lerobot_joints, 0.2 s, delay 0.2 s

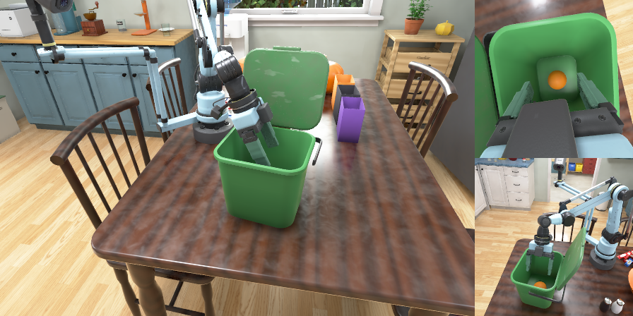R joints 22 13 112 22 78 -62, 433 -88 916, 33 26 -91, 62 -79 0, 86. Camera 901 -479 1296, -70 46 -54, 56 83 -3
{"j1.pos": 21.7, "j2.pos": 13.2, "j3.pos": 111.9, "j4.pos": 22.0, "j5.pos": 77.7, "j6.pos": -62.0, "grip.pos": 91}

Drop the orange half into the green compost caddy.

{"j1.pos": 23.8, "j2.pos": 7.0, "j3.pos": 89.6, "j4.pos": 22.4, "j5.pos": 78.5, "j6.pos": -64.1, "grip.pos": 91}
